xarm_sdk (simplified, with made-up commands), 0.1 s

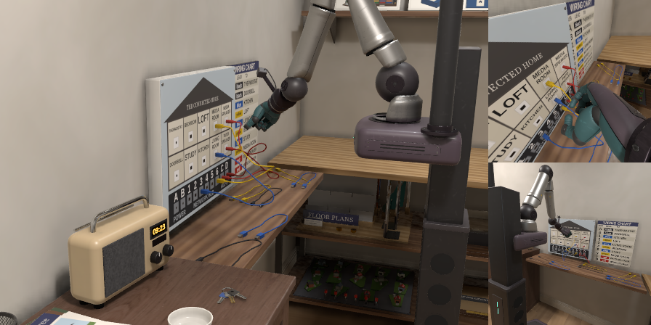R 524 -64 308, 67 19 -72, 23 -97 -5, 6, tips 17 32 106, 18 62 108, 6 43 75, -10 40 66, -22 39 60. Base. Camera -43 1598 624, 31 -92 -24, -95 -33 1
arm.set_servo_cartesian([524.0, -63.5, 308.1, -176.0, -44.2, 10.5])
arm.set_gripper_position(56)
arm.move_thumb(17.3, 31.6, 106.0)
arm.move_index(17.8, 62.4, 107.9)
arm.move_middle(5.9, 43.3, 74.7)
arm.move_ring(-10.0, 40.4, 66.4)
arm.move_little(-21.6, 38.7, 59.8)
base.move(0.0, 0.0, 0.0)

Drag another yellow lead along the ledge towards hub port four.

arm.set_servo_cartesian([527.8, -87.6, 299.5, -175.5, -44.4, 13.8])
arm.set_gripper_position(58)
arm.move_thumb(17.4, 31.4, 106.1)
arm.move_index(17.8, 62.7, 107.6)
arm.move_middle(5.8, 43.3, 74.8)
arm.move_ring(-10.1, 40.1, 66.1)
arm.move_little(-21.1, 38.5, 59.3)
